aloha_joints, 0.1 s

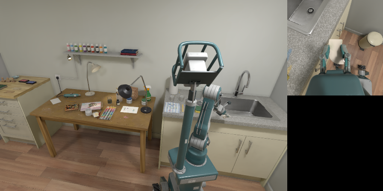R joints 44 3 133 94 -28 113, 282 -384 1012, 10 -76 -65, -99 -14 1, 29. Base. Camera -745 513 1806, 87 -13 -47, -14 -99 1
[0.766, 0.047, 2.314, 1.632, -0.496, 1.964, 0.41, 0.000, 0.000, 0.000]

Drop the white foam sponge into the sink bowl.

[0.766, 0.047, 2.313, 1.632, -0.495, 1.965, 0.41, -0.001, -0.033, 0.015]
